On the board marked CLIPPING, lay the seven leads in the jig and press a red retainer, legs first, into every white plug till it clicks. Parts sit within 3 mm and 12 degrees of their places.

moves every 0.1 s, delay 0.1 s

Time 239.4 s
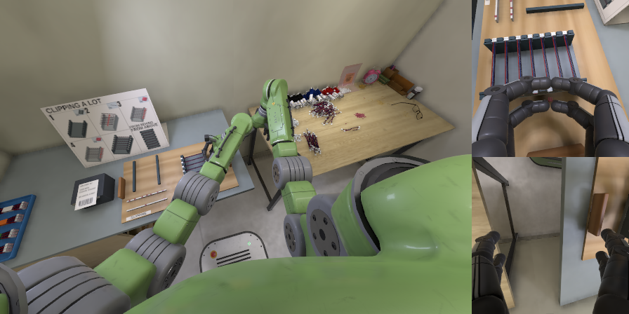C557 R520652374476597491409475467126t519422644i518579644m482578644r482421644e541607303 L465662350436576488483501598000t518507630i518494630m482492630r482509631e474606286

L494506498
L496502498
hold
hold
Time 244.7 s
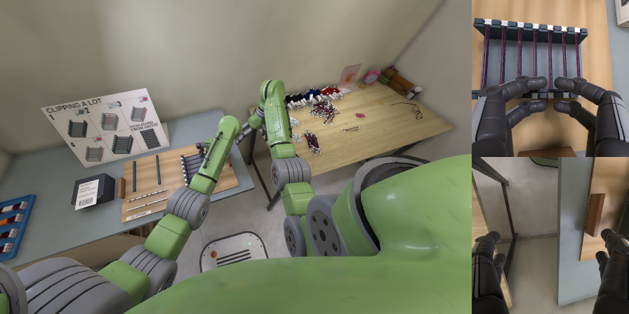C557 R517652372478597492409476467126t519422644i518579644m482578644r482421644e540608303 L462662348448585495470487594008t518512631i518488631m482488631r482512631e468613278

R459501484502498495500 L471491475
R452502481503498495500 L461495467
R448502481503498495500 L456498464499499499500
R447503480502498495500 L455501464497499499500r500499500
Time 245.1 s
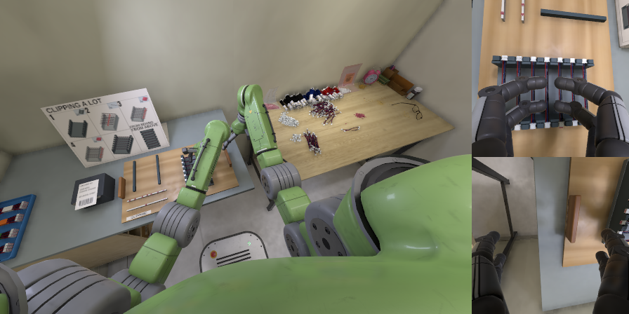C557 R500653366485599495408485464126t519422644i518579644m482578644r482421644e533611298 L450658337449586496470486594008t518512631i518488631m482488631r482513631e462615268

R448503481502498495500 L456503465496499499500
R448503481502498495500 L457506465496499499500
R448503480502498495500 L457509465497499500500
R448503480502497496500 L457511465497499500500
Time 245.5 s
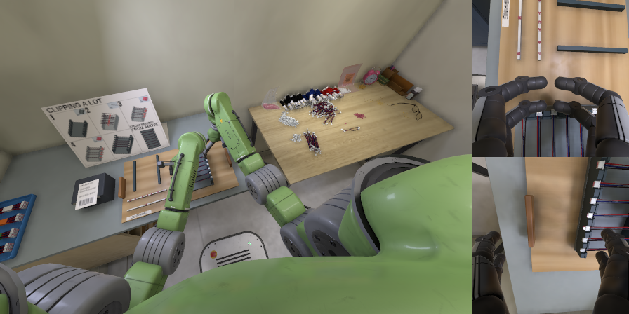C557 R477655358494600498408494461126t519422644i518579644m482578644r482421644e522612296 L431660322451587492469491595008t518512631i518488631m482488631r482512631e453618253

R449502480502497496500 L457511464497499499500
R451502481 L457511464496499499500
R457505483501499499500 L459511465496499499500
R472513489 L463511469497499499500
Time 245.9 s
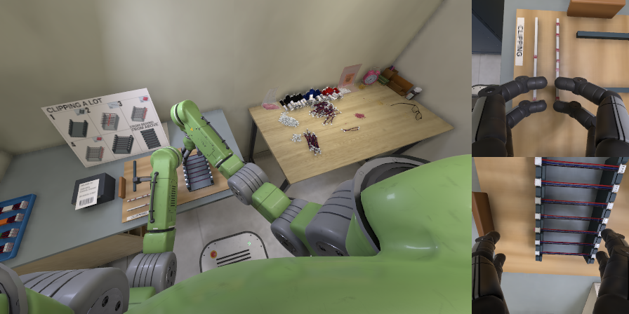C557 R456657350500600500409500458126t519422644i518579644m482578644r482421644e510610296 L413665307454588488468496594008t518512631i518488631m482488631r482512631e450622240

R487519495 L469510474498499500500e501501485
R497516499 L478509480498499500500e502500490
R501509499e502503499 L487507487
R502503500 L494503494
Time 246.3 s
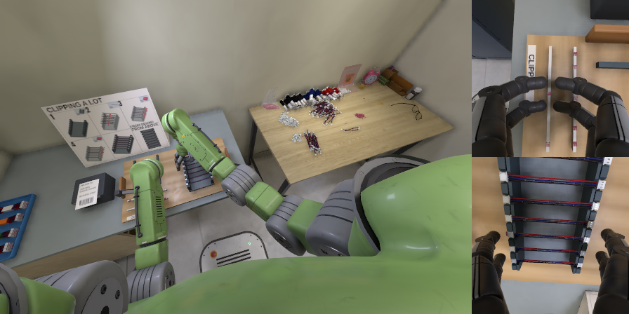C557 R450663347501600500409500458126t519422644i518579644m482578644r482421644e505612296 L401670296456588484466500594008t518512631i518488631m482488631r482512631e451623233

hold
L500500499
hold
L501499499
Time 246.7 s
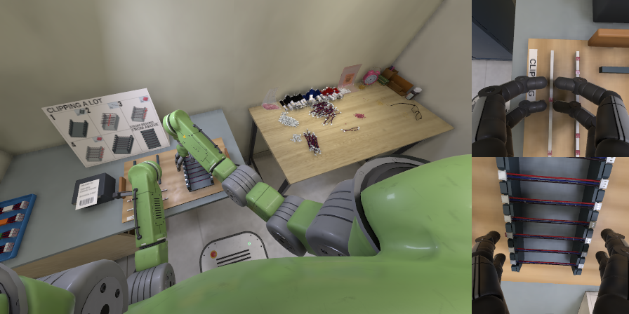C557 R450664348500600500409500458126t519422644i518579644m482578644r482421644e506613296 L400671295455588484466500594008t518512631i518488631m482488631r482512631e451623232

hold
R503500499
R504500500
hold
hold
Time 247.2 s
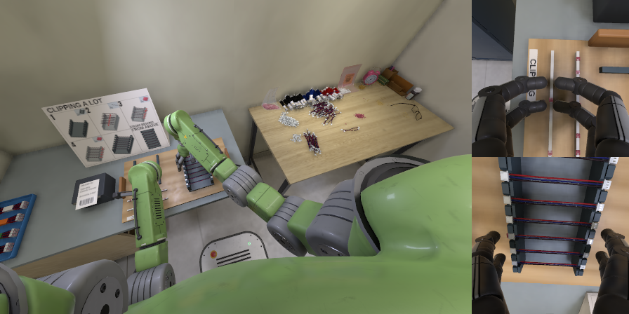C557 R450664348500600500409500458126t519422644i518579644m482578644r482421644e506613295 L400671295455588484466500594008t518512631i518488631m482488631r482512631e451623232

hold
Rt499506502i500495502m500496502r500504502 L501501500500501500500
Rt499512503i500489503m500491503r500509503 L501503500
Rt500512502i500488502m500490502r500510503 L500503500500501500500
Rt500507500i500493501m500490501r500509501 L500503500500501500500
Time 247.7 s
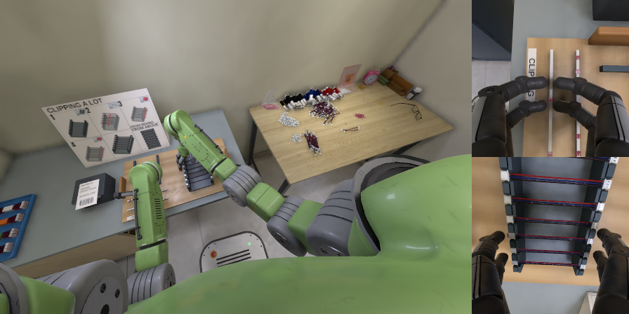C557 R450664348500600500409500458125t518430647i518572646m482573646r482427646e506613295 L400672296455588485467500594008t518512631i518488631m482488631r482512631e451624232

Rt500502500m500495500r500506500
Rt500489498i500500501m500495500r500505500 L501500499500501500500
Rt500500502i500494502m500495502r500504502
Rt500511503i500480504m500482503r500517504
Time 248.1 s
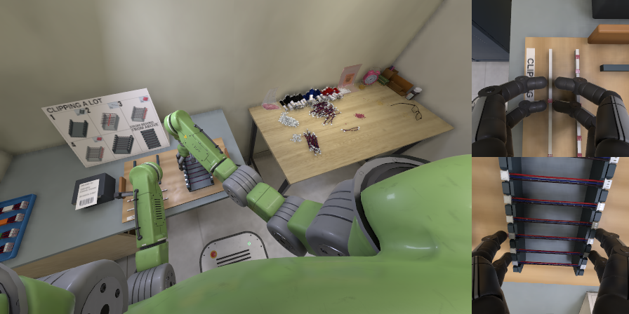C557 R450664348500600500409500458125t518428646i518569646m482566646r482433646e506613295 L400672296455588485469500595008t518512631i518488631m482488631r482512631e451624232

Rt500525505i500465503m500467503r500533504
Rt500528503i500455501m500457500r500544501
Rr500544501
Rm500458500r500544501
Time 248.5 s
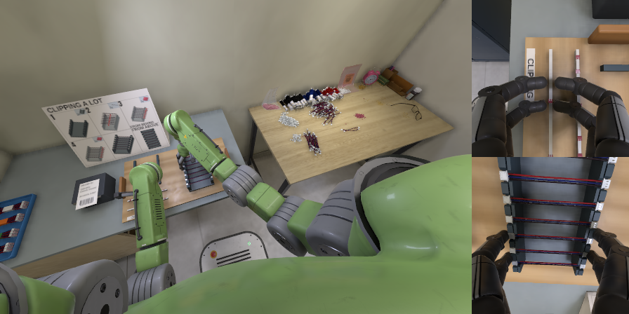C557 R450664348500600500409500458114t518436648i518565647m482563647r482434647e506613296 L400672296455588485469500595008t518512631i518488631m482488631r482512631e451624232

Rt500524502r500545501
Rm500457500
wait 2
L502499500
L503499500
hold
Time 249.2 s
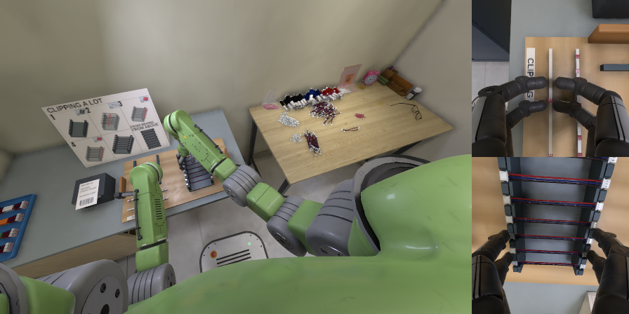C557 R450664348500600500409500458113t519436648i518565647m482563647r482434647e506613296 L400672296455588485469500595008t518512631i518488631m482488631r482512631e451624232

hold
Rt500520502i500462502m500463501r500538502 Lt500498500i500502500m500502500r500498500
Rt500508502i500484503m500485503r500516503 Lt500495500i500505500m500505500r500495500
Rt500499500i500501500m500501500r500499500 Lt500495500i500505500m500505500r500495500
Rt500499500i500501500m500501500 Lt500495500i500505500m500505500r500495500
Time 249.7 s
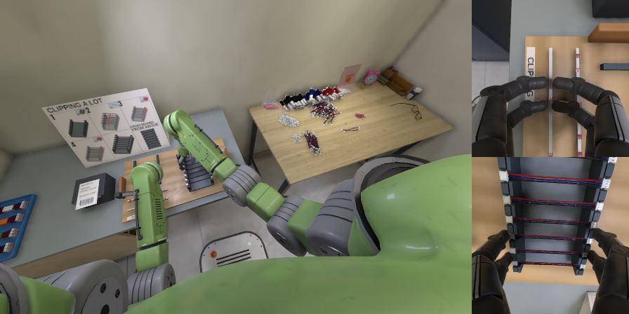C557 R450664348500600500409500458115t519435648i518566647m482564647r482434647e506613296 L400672296455588485469500595002t518509631i518491631m482490631r482509631e451624232

Rt500499500i500501500m500501500r500499500 Lt500496500i500504500m500505500r500499500
R501499499500500500500t500498500i500501500m500501500r500498500 Lt500500499i500503498m500503498r500497498
Rt500495500i500503501m500504501r500496501 Lt500500498m500503497r500496497
R501498499t500490497i500510497m500512498r500490497 L501498500m500503497
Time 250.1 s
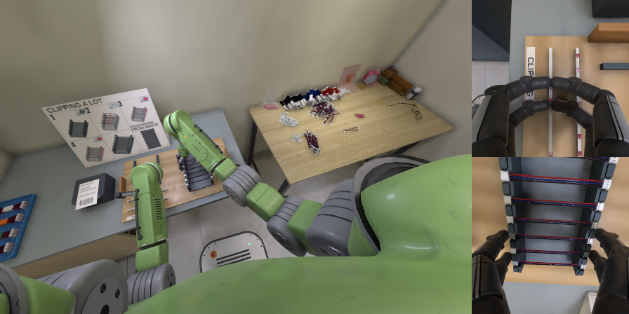C557 R450664348500600500409500458121t519432648i518569647m482567647r482431647e506613296 L400672296455588485469500595000t518507631i518494631m482492632r482509632e451624232

R501492499t500490496i500509497 L502492501
R503485500i500505498 L505484502
R512481504i500502499m500502498 L513480509
R523481509 L522480519
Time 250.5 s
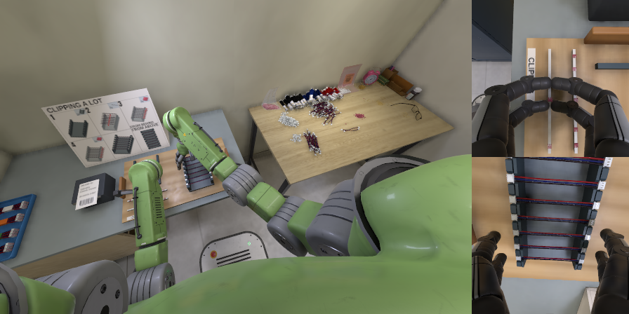C557 R451660348500600500409500458126t519422644i518578644m482578645r482422644e506612296 L402668297455588485469500595000t518507630i518494630m482491631r482509631e451623232

R535487516500500501500 L531484528500500501500
R545494520499501502500 L537490534499501502500
R549497521498501503500 L539492536499502503500
R549496521498502504500 L540493536500503503500
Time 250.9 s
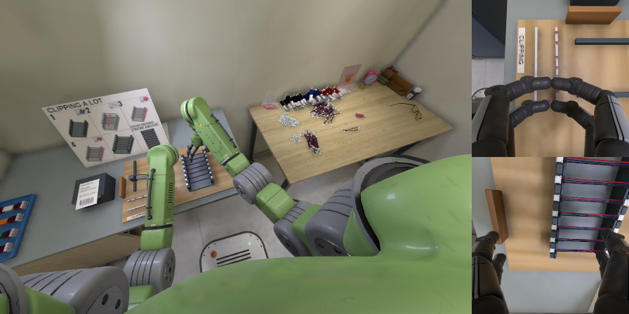C557 R467656356497600499409497459126t519421644i518578644m482578644r482422644e514611297 L415662310453587485470500595000t518507630i518494630m482491631r482509631e450619242

R549496521498502504500 L540493535500504504500
R548496521498502505500 L539493534499504504500
R547497521498502505500 L539494534499503504500
R549497521498502505500 L540495535500504504500
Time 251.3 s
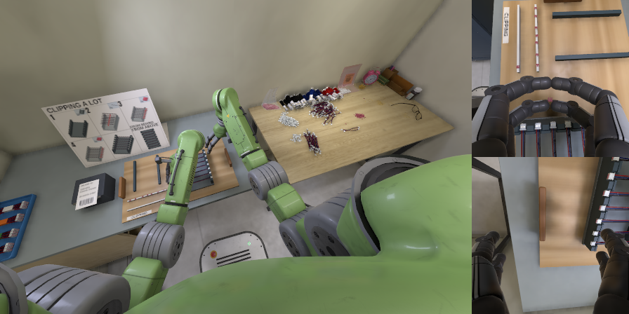C557 R487654365489599496408489462126t519421644i518578644m482579644r482422644e525612299 L431660326446583486474500597000t518507630i518494630m482491631r482509631e453615256

R549497521498502505500e522493512 L540497535500504504500
R547496520498503504500e521490513 L540498535500504504500
R543496518498503504500 L540499535500504503500
R537497516498502504500 L539499534500503503500
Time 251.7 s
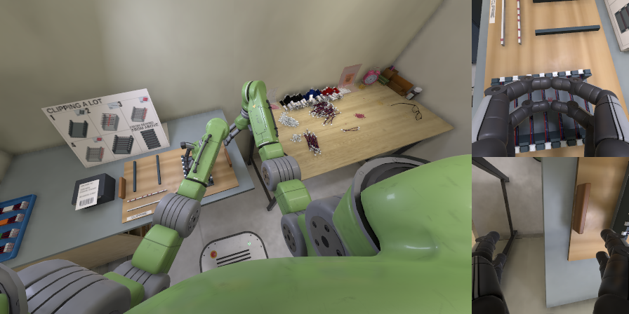C557 R507653374482598493408481465126t519421644i518578644m482579644r482422644e534609304 L448659341440579487479500598000t518507630i518494630m482491631r482509631e462610273

R528498511499501503500 L536500532500503502500
R519498507499501502500 L531503528500502501500
R509498503 L517510516
L504515506
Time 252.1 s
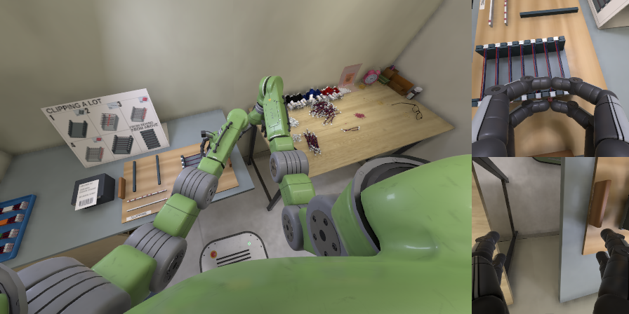C557 R518653379477597491409475468126t519421644i518578644m482579644r482422644e540607308 L463659354436576487482501598000t518507630i518494630m482491631r482509631e473604289

L496513499
R498498498501500500500 L494506498
hold
hold
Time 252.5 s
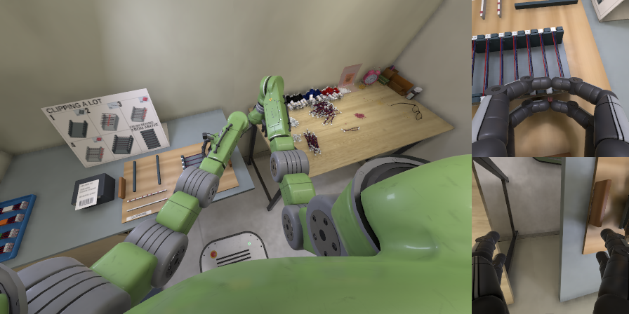C557 R518652379477597492409475467126t519421644i518578644m482579644r482422644e540607309 L462664355437576488482501598000t518507630i518494630m482491631r482509631e474606291

hold
hold
L498500498
R498499498 L497500497
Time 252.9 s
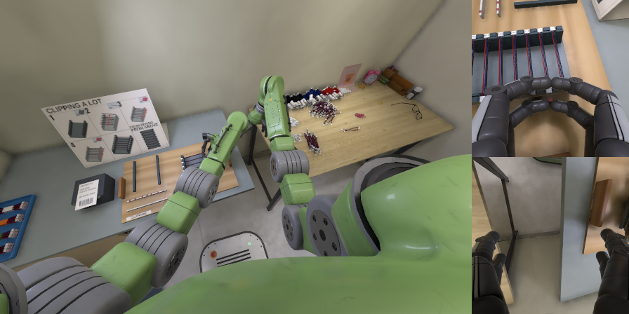C557 R518652379477597492409475467126t519421644i518578644m482579644r482422644e540607309 L462664355437577488482500598000t518507630i518494630m482491631r482509631e473606291

R497499497 L497499497
R498499498 L498499498
hold
hold
hold
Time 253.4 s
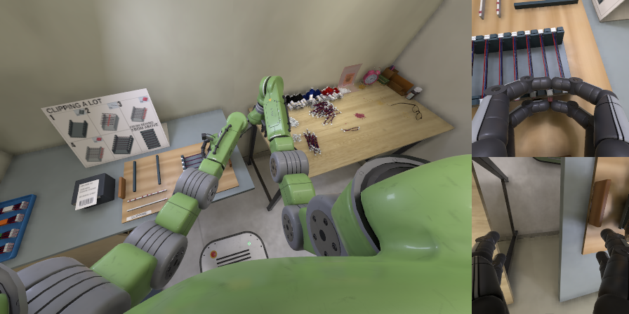C557 R518652379477597492409475467126t519421644i518578644m482579644r482422644e540607309 L462664355437577488482500598000t518507630i518494630m482491631r482509631e473607290

L498499499500501500500
L497498499500502500500
L497498498
L497499498
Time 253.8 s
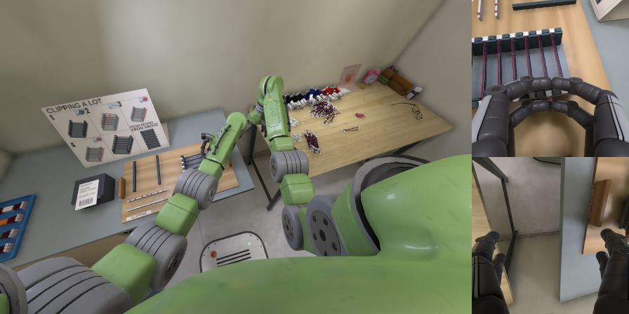C557 R518652379477597492409475467126t519421644i518578644m482579644r482422644e540607309 L461664355436577489484500599000t518507630i518494630m482491631r482509631e473607290

L498500498
hold
L499499497
hold
